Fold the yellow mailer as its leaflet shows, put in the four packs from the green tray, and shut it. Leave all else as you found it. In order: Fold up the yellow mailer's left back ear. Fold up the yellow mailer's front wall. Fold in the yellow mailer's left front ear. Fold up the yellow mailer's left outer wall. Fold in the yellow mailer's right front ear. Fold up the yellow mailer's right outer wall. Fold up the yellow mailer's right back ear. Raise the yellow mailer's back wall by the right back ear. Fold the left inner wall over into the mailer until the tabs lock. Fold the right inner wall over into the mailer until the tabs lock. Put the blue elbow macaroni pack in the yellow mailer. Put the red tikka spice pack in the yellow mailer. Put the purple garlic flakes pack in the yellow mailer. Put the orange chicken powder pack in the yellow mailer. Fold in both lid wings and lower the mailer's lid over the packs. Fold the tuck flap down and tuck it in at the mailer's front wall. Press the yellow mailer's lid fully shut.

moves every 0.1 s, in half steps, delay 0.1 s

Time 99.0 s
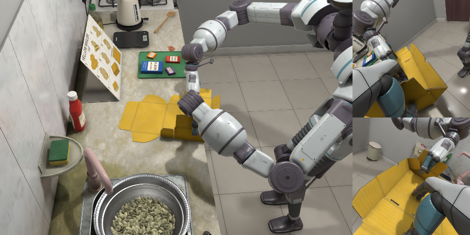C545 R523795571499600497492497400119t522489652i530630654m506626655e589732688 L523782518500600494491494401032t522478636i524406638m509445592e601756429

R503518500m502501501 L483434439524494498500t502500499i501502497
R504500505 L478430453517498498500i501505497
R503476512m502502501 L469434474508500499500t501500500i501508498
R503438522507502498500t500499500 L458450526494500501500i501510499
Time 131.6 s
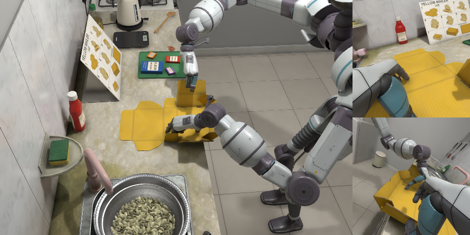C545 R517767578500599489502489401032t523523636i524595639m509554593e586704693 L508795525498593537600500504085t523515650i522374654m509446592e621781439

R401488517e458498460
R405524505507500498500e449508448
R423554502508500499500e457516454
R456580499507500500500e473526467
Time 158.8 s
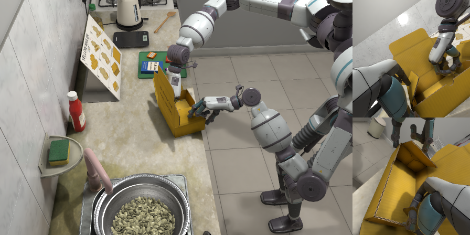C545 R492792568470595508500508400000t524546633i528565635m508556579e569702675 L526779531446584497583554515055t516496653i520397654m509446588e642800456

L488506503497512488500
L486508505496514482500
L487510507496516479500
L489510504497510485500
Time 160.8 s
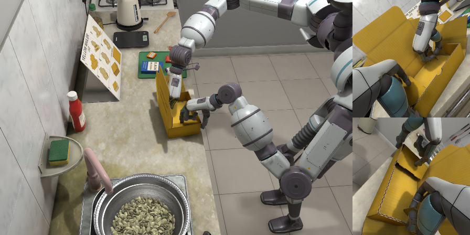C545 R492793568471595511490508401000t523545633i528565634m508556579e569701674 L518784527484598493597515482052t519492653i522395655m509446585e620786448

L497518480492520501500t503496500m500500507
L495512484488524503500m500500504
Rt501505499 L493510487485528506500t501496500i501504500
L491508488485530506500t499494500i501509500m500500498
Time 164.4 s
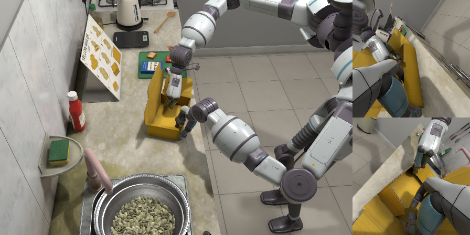C545 R493793568471595511490508401000t526542634i528566635m508556579e569701674 L506789522460591488517494402037t523483653i522407654m509445580e605753423

L525508507500506477500
L526508505501506478500
L526506502504506478500
L527506498506508479500t497487499m500500499
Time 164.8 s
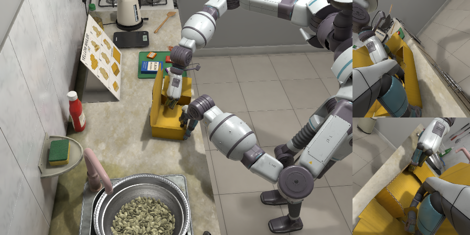C545 R493793567472595511490508401000t526543633i528566634m508556579e569701674 L511790523475596488516492402038t524483653i521406654m509445580e603752424

L527506498507508480500
L525506497509508482500
L517506498
L510506500508510496500
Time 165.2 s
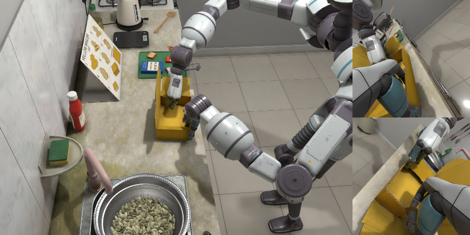C545 R493793567471595511490508401000t525544632i528565633m508556579e569700674 L515790522487599490515492402038t524483653i521404654m509445579e602751425

hold
Lt496488499i502507500
Lt499488499i501507500
hold
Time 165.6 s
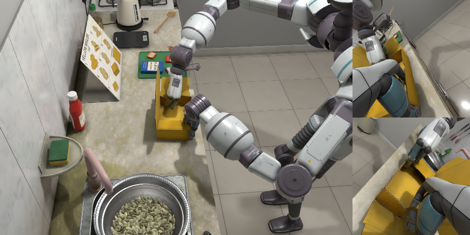C545 R493793567471595511490508401000t525544632i528565633m508556579e569701674 L516790522488599490514492401037t523482653i521406654m509445579e602751425

hold
R496506502t499504499i501497499
R496504502t500501500i500499500
Rt500499500i500501500
R499500502i499500500
R500484500i500501500
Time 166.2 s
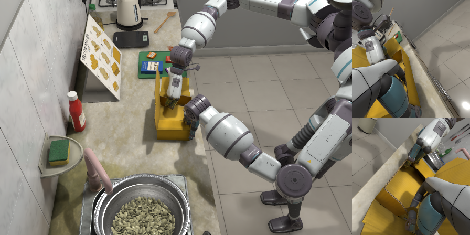C545 R493793567471595511490508401000t525544632i528565633m508556579e569700675 L516790522488599491513492401037t524483653i521406654m509445579e602751425

R500462500501500498500e500476503 L503506500
R501436488504500495500t500497500i500504500e494460495
R501418473506498492500t499492502i498511501m500499504e485452481
R499422446512496484500t499487501i498515501m500498509e463452444 Lt501485498i501509499
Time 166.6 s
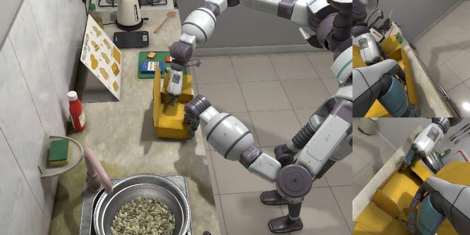C545 R494783566473596512491510401001t525541633i528569633m508556579e568693673 L516790523487599492512494401035t521481653i522408654m509445579e602751424

R493436427519494479500t499487500i498514501m500498509e447456411
R494456430517494481500t499489501i498511501m500500507e450468411 Lt504485499i501509499
R496470449512496484500t499491503i498510501m500500505
R498484476506498492500t497491509i498510505m500500504
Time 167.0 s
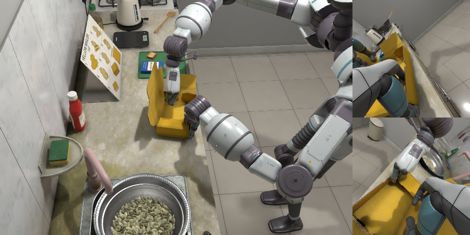C545 R494771553485596523497522403024t524526634i525586635m508554589e558686657 L516790522487599493511494401031t521479653i522409654m509445579e602751425

Rt496491513i498508508
Rt498492514i497510514
Rt502492510i498509514
Rt502491505i499506509
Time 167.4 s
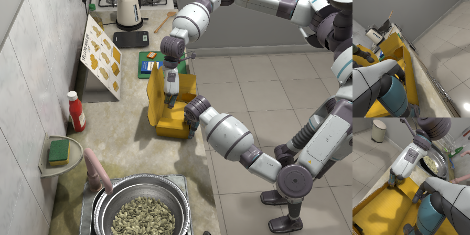C545 R494769551487596524498524403043t521514650i522600648m508554592e558686655 L516790523487599492511494401032t521479653i522410654m509445579e602751424

Rt502488502i500509504
R500502500t502489500i500512501 Lt504486498i500507499
R501502498t502488500i500513500
Rt498489500i500511500
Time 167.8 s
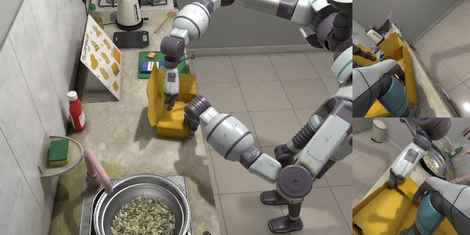C545 R494769551487596524498524403063t524501653i521614655m508554592e558686655 L516790522487599493511494401031t521479653i522410654m509445579e602751424

Rt497489499i500510499 L501506498
Rt498492498i501510498 Lt505486498
hold
hold
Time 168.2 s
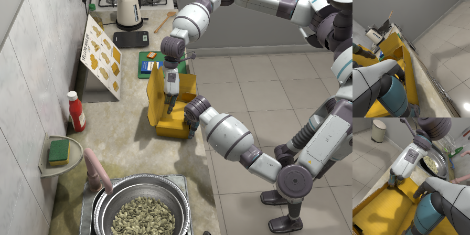C545 R494769551487596524498524403083t522488652i522628653m508554592e558686655 L516790522486599493511494401031t522479653i522410654m509445579e602751424

R500500500t500499500i500501500
hold
hold
hold
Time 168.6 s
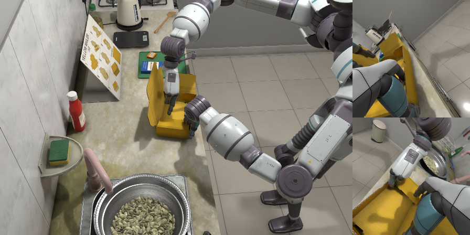C545 R494769551487596524498524403086t521486652i522630653m508554592e558686655 L516790522486599493511494401031t522479653i522410654m509445579e602751424

hold
hold
Lt506486498
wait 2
R497502485501502498500t500503501i500497501 Lt505484498i500509499
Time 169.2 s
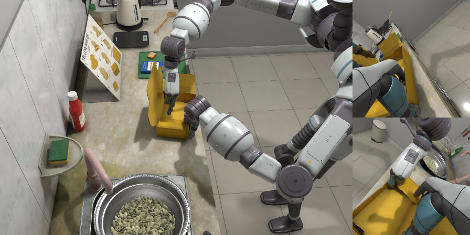C545 R494769551487596524498524403086t521486652i522630653m508554592e558686655 L516790522486599493511494401031t523478653i522410654m509445579e602751424

R495504471502504497500t500507502i500494502
R494504462501506496500t500510501i500491501
R493502460501506496500t500511501i500490501e485496463
R492502461502506497500t499510500i499490500e484492458
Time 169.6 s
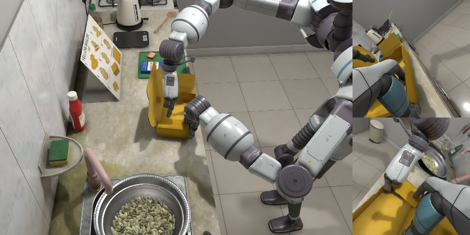C545 R493770544491596525495525403069t522497654i522619655m508554592e555686648 L516790522487599493511494401031t524478653i522410654m509445579e602751424

R492502461502506497500t499501500i499498500e484496458
R495504461501506496500t500505501i500494501m500500498e485502461
R495504461501506496500t500501500i500498500m500500501e486502462
R492502461502506497500i500497499m500500501
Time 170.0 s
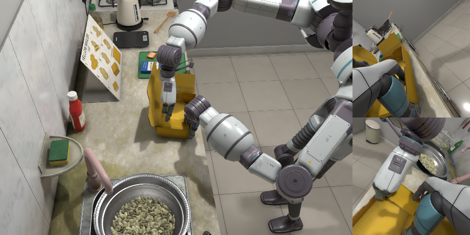C545 R492770535495596527491527404060t521502654i521612655m508554592e552686639 L516790522487599492511494401031t524478653i522410654m509445579e602751424

R492502461502506497500t500500499i500500499
R494504462502506497500t500501499
R494502465501504496500t500499500i500497501
R495502474501504498500t500505501i500491501m500500498
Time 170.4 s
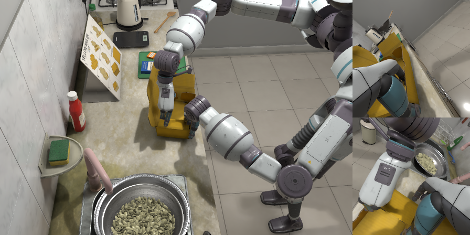C545 R491770527499596529488529405060t521503653i521611655m508554593e549687630 L516790522487599493511494401031t524478653i522410654m509445579e602751424

R496506482501504498500t500503500i500496500m500501500
R497506485503502500500t500506499i500496499m500500501
R498510486504502498500t500507499i500497499m500500501
R497514488507502498500t500509500i500495500e495496471
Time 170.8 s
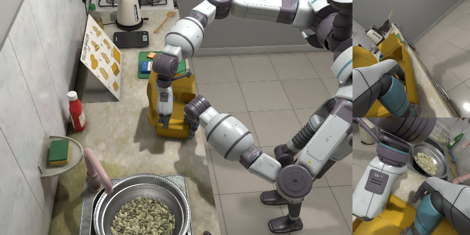C545 R491772524501595531486531406050t521509653i521604654m508554593e548687625 L516790522487599492511494401031t524478653i522410654m509445579e602751424

R499518489508500499500t500505500i500495500e494496468
R499516492508500499500t500505500e494498468
R498516496508500499500t500501500i500498500
R498518499508500499500t500507500i500493500m500500498
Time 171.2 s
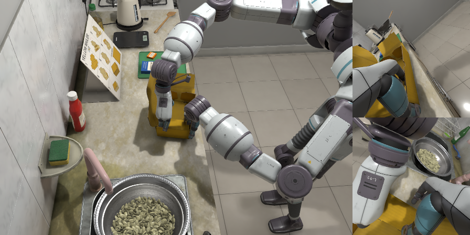C545 R491775522502593537486537408041t521516653i522599654m508554593e548687618 L516790522487599493511494401031t524478653i522410654m509445579e602751424

R498518499508500499500t500502500i500499500m501500500
R498514499507500498500i500501500m500500501
R498512499506500499500t500501500i500499500m500500501
R498510499504500501500t500504500i500495500
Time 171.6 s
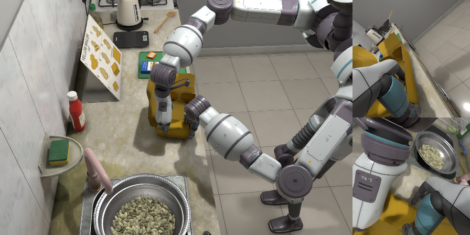C545 R490778522503591542487542410037t521518653i521597654m509554593e547688614 L516790522487599493511494401031t524478653i522410654m509445579e602751424

R500512500504500501500
R500512500503500500500t500504500i500496500
R500512500503500500500t500504500i500501500
R500512500t500504500
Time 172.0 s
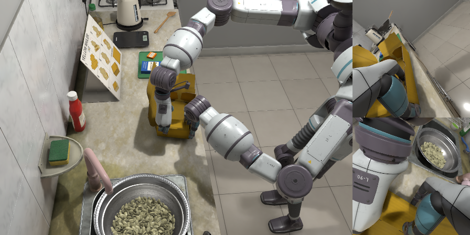C545 R491780522503590544487544411030t521523653i522592654m509554593e547689613 L516790522487599492510494401031t524478653i522410654m509445579e602751424

R500512503501500498500t500504500 Lt503488498i500507499
R499510502t500502500i500496500m500500499 L498506499t501496500i500502500
R499508502t501505499i501490499m500500496 L498504499t500501500i500499500
R499506502t501509498i502487498 L497504498
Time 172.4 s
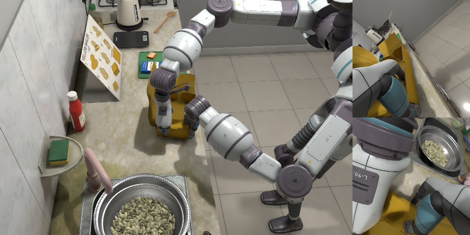C545 R491782522504589545487545412025t522527653i522591654m509554591e547690612 L516790523487599493510494401033t524480653i522408654m509445579e602751425

R499506502497500500500t501510498i502487498m500500496 L495502496
R500504503494500501500t501510498i502487498m500500496 L494500495t501500500i499500500
R502504504494500501500t500506499i501490498m500500496 L492498497t500502500i499498500
R503506502494500501500t500501500i501494499m500500496 Lt500506500i499493500m500501504
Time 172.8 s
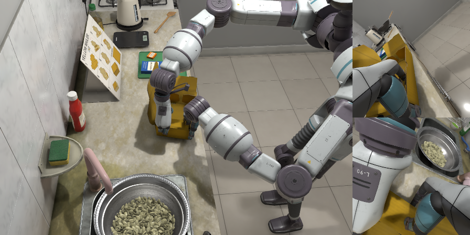C545 R490783522503591542486542410016t522534652i522586654m509554586e547691615 L515790523487599493510494401036t524481653i522406654m509445579e602751425

R503506502494500501500t499499501i500497500m500500497 L495494496502498501500t498510500i499488500m500503507
R505508504494498501500t500499501 L496480495504498511500t498509500i499485500m500501511
R505510504494498501500 L501464496506498522500i499487500m500500509
R503512502493500500500t501501500 L505452496507498530500m500499507
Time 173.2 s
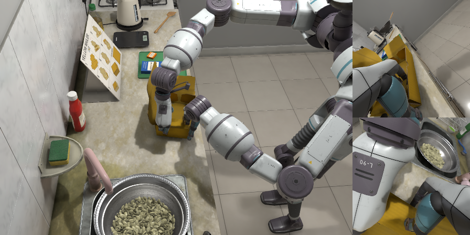C545 R490783523502592538486538409018t521532653i523585654m509554583e547691618 L515786522478597494511496401053t522491653i522389654m509447590e604751422

R503514502493500500500 L505446496509498534500t500497500
R504522505490500500500m500500501e501512521 L507448490511492531500t500493500e544492456
R504534505487500500500m500500502 L511456483514486521500t500490500i499500500e548494457
R501530506480500503500t501504500i500497500 L515470474518480506500t500500499i500503500
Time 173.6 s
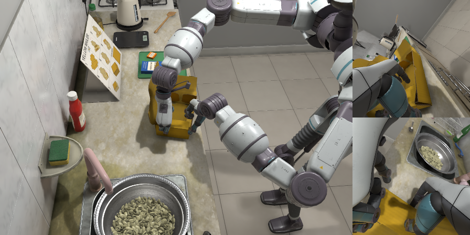C545 R491786523502594533486533407016t521532652i523583654m509554584e548694621 L516775520458591498516505402049t522485653i521386654m509446593e613750414

R499518504474500505500t501503500m500500502 L517484468521474496500t500498500i501509501m500500498
R501520506468500506500t500504500i500497500 L520492465521472489500t499500500i500503500m500499500
R502520507465500506500t500502500 L522494464520472487500t500497500i500503500
R501520508464500505500t501501500i500498499 L520494465520472487500t500497500i500505500m500500501
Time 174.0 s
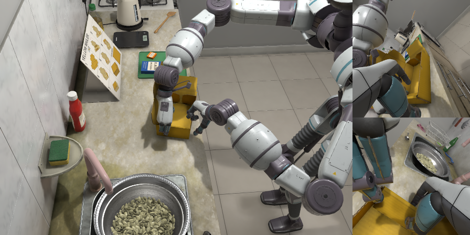C545 R491788522498599512485511402011t521536652i523580654m509554586e551702634 L521772513463593504537519409045t521484653i522392655m509445593e624750407

R500518507466500504500t501504500i501496499 L517494465520472487500t500497500i500509500
R499512504478500503500t501504500i501495499m500500499e516536538 L517494465519474489500t500497500i500510500
Rt501504500m500500498 L516494469517478491500i500501500
Rt500504499i500496499 L510498480510486493500t501491499i501506499m500500497
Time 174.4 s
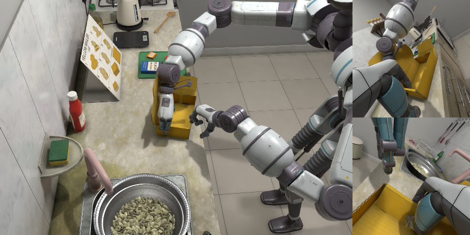C545 R491789523496600496485495401007t522539652i524578654m509554585e554709642 L525770507469594511555527421037t521481653i522401655m509446593e634749402

R500510497i500494499m500501498 Lt500499500i500503500m499500500
Rt501505499i501493499 Lt500499500i500504500
Rt501506499i501492498m500500498 Lt499503500i499500500m500500501
Rt501507499i501492498m500500498 Lt500502500
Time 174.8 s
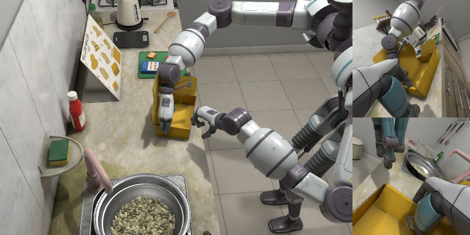C545 R491789523496600495485495401006t521540652i524577654m509555582e554709642 L526770506470595512557528423032t521478653i522405655m508446593e635749402

Rt501508499i501491498m500500498
Rt501509498i502489497m500500499
R500510497t501510498i502488497m500500501
R498508496501502498500t501511497i502487496m500500502
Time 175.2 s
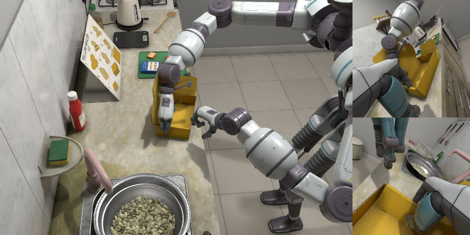C545 R491789522496600495485495401005t521540652i524577654m509555581e554709642 L526770506470595512557528423034t522479653i521404654m509446593e635749402

R498508496t501511497i502487496
R499508494t501512496i502486495
R499506494502502501500t501513496
R499506494506502499500t502514496i502485495
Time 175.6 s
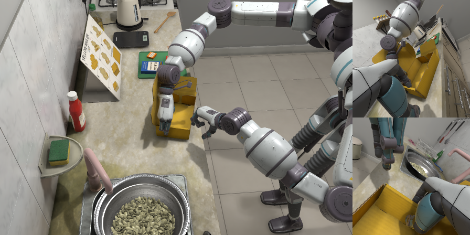C545 R490789521496600497483496401005t521540652i524576654m509555582e553708641 L526770506470595512557528423034t522479653i521404654m509446593e635749402

R499506494510500497500t502515496i502484495
R499506494515500497500t503516495i503484494
R499504494520500497500t503518495i503483494m500500499
R499504494521500496500t503520494i503482494
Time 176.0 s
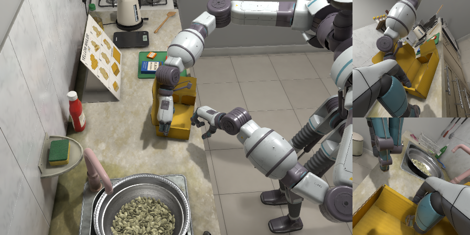C545 R490789521498600507483507402004t521540652i524574653m509555582e551704635 L525770506470595512557528423034t522479653i521404654m509446593e635749402

R498504496521500496500
R500504497521500496500t502522493i503481493e488474456
R500504497518500496500t502522493i503481493m500500499
R500502497514500498500t502522492i503481493
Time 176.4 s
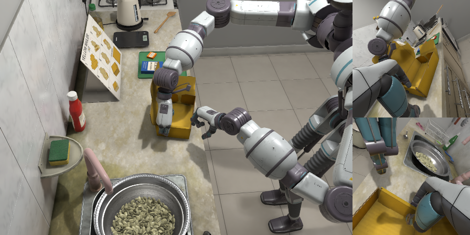C545 R490790521501598521484521404000t522545651i525569652m509555581e549699626 L525770506470595512557528423034t522479653i521404654m509446593e635749402

Rt503521492i503481493
Rt503523491i504480492m500501499
Rt504525490i504479491
Rt504527490i504478491m500500499
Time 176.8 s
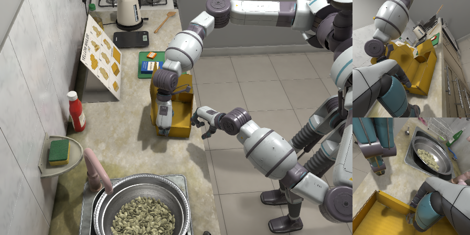C545 R490790521501597524483524404000t522545652i527569653m509556580e548698625 L525770506470595512557528423034t522479653i521404654m509446593e635749402

R500502500
R500502500498498499500
R502504501489494504500i497477489m500500499
R504504505478490509500t504527489i496476489
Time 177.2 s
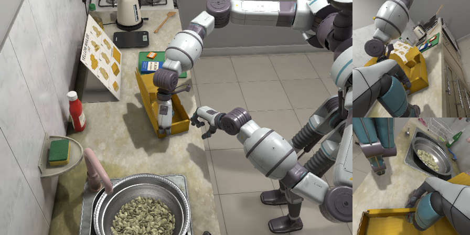C545 R490789520499598521485520403000t521546652i532568653m509556579e549699627 L525770506470595512557528423034t522479653i521404654m509446593e635749402

R503502510473486509500
R501502511470484510500t509527489i501476489e520542563 L499500502
R501504508469486511500
R501506508470488512500
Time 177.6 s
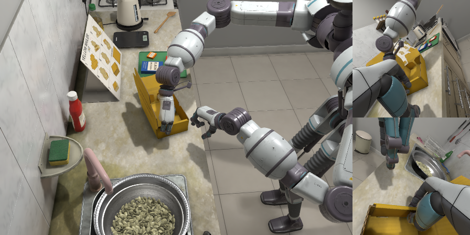C545 R491789521490600498495498400000t518546651i526568653m509556579e553708640 L525770506470595512557528423034t522479653i521404654m509446593e635749402

R501512506478490509500
R500520503488496506500t511527489i504476489
R500528500
R500536500497500500500
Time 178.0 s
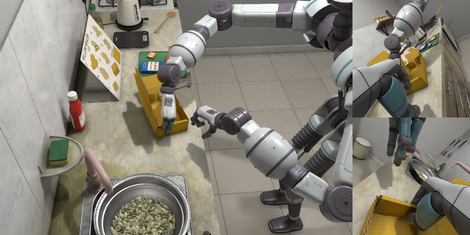C545 R491790521486598488499487401000t518547651i525569653m509555579e555714645 L526770506470595512557528423034t522479653i521404654m509446593e635749402

R500544500t506526490
R500550500
R499550502500498500500
hold
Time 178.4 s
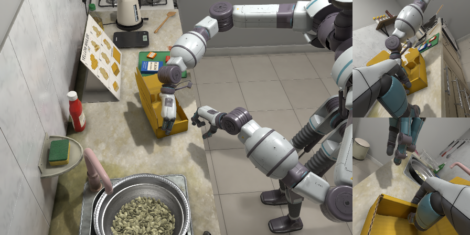C545 R491790521486598486499486401000t517547651i525569653m509556579e556717645 L526770506470595512557528423034t522479653i521404654m509446593e635749402

R497548500
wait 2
R497552500
R497556500
hold
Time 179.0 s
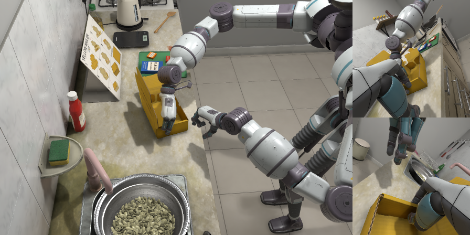C545 R491790521486598485499485401000t517547651i525569653m509556579e556717645 L526770506470595512557528423034t522479653i521404654m509446593e635749402

R497554500
R497542500e501510496
R497530500e501502498
R498516499e500498500
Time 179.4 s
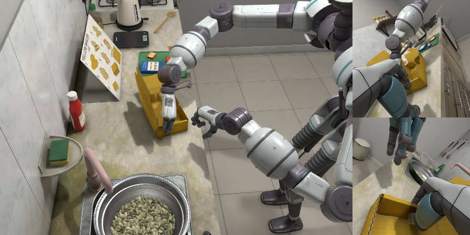C545 R491790521486598486500486401000t517547651i525569653m509556579e556716645 L526770506470595512557528423034t522479653i521404654m509446593e635749402

R498506499500502500500
R504504495500508500500
R512504491499516502500
R517506488499520502500
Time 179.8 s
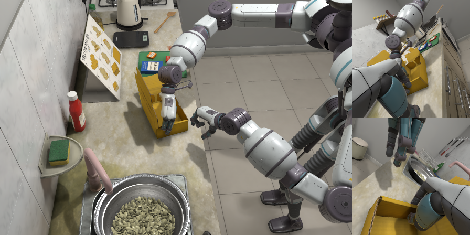C545 R491790521486598487493486401000t517546651i525568653m509556579e555713647 L525770506470595512557528423034t522479653i521404654m509446593e635749402

R518506486500522500500
R518506486502524501500e494450495
R517506488500524503500e492450494
R515504487499522502500t510527489e495468494
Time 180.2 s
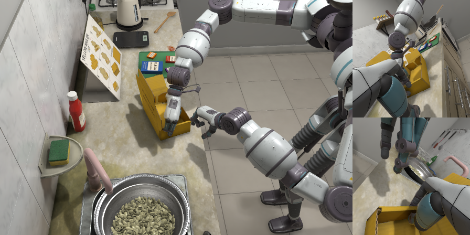C545 R495790518484598490476487404000t515546651i526567653m509556579e554703646 L525770506470595512557528423034t522479653i521404654m509446593e635749402

R514504488499520502500t508521493i503483493e498490496
R509504494499512502500t503507498i501494498e500498500
R504502498t500499500i499500500e500502500
Ri499501500
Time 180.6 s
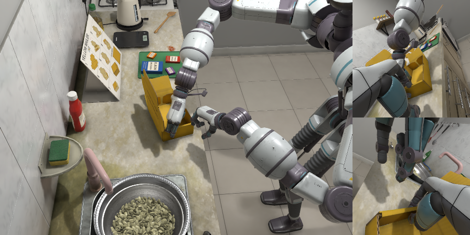C545 R497790517483598491468486406000t514545652i526568653m509556579e554701646 L525770506470595512557528423034t522479653i521404654m509446593e635749402

R499496502500500500500t501500500
R499480502t502500500i500501500
R500460500t501498500i499503500
R501444498t504492500i498510500m500499504
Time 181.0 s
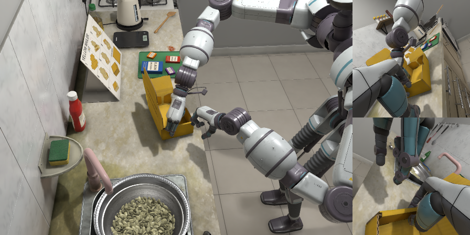C545 R497785517482598491468486406000t514543652i525570653m509556579e554699647 L525770506470595512557528423034t522479653i521404654m509446593e635749402

R502436504t506496501i498507501m500499506e503460510
R502434524500492500500t505495501i499507501m500499506
R503442548503484500500t503495501i499507501m500501505
R506458575503476500500t502492501i499510501m499501505
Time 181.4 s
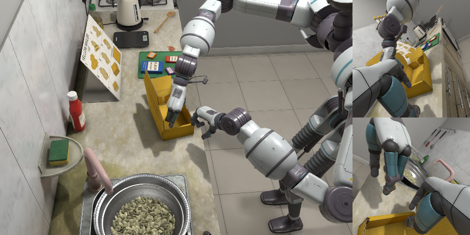C545 R498771522482598491473487405011t520536653i523580654m509554586e556690652 L525770505470595512557528423034t522479653i521404654m509446593e635749402

R507470593502470501500t501490500i498511500m499501504 L498502503
R508478602503468500500t501489500i499511500 L483500515491498498500
R508480602504470501500t501500500i500499500m500500502e540524569 L464496530482498494500
R505482602503476500500t501500500i500499500m500500502e541514564 L445494546474498491500
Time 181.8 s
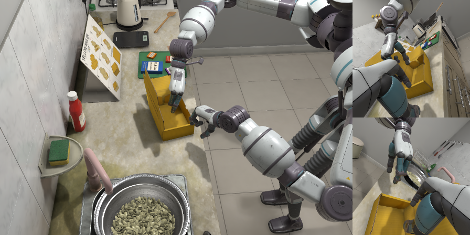C545 R499764542482598489495488401028t521526653i522591655m508555590e565694669 L522770508472596506558522422034t522479653i521404654m509446593e628751406

R505488602503482500500t500498500i499502500m500500502e545512562 L433494552469496488500
R507492603t500492500i499508500m500500502e548508562 L441494548472496491500
R507494603501500498500t500490500i499510500m500499502e551504562 L456494537476498495500
R508496602t500489500i500511500e551506559 L480498520
